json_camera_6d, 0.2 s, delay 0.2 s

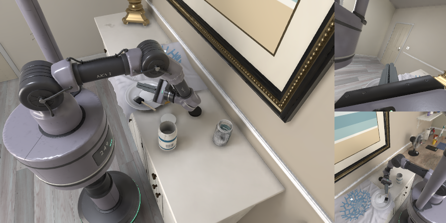R -134 -127 1026, -91 -30 28, 31 -95 1, 2. Camera 1764, 0 -64 -77
{"arm": {"position": [-0.134, -0.127, 1.026], "rotation": [-0.267, -0.097, -0.959, 0.313, -0.950, 0.009], "gripper": 0.002}}

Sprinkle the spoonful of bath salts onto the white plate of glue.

{"arm": {"position": [-0.130, -0.142, 1.021], "rotation": [-0.200, -0.268, -0.942, 0.354, -0.917, 0.186], "gripper": 0.000}}
